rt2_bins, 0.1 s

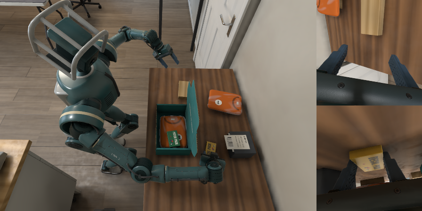R 638 -266 17, 19 62 -76, -96 28 -1, 50. L 449 259 149, 60 -23 -77, -72 27 -64, 80. Base. Camera 355 -583 959, 1 55 -83, 100 0 1

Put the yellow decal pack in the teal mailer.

0 127 126 138 128 126 128 163 128 128 128 128 128 128 70 128 128 128
